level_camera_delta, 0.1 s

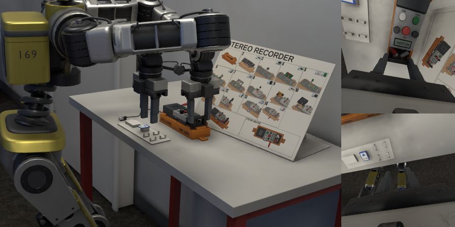R -40 517 1449, 0 100 0, 58 0 -81, 40. L 111 550 1552, 2 100 0, 84 -1 54, 51. Base. Camera 615, 1 33 94, 100 -4 0

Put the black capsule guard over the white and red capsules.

R500500500 L500505500500500500491 B500500500
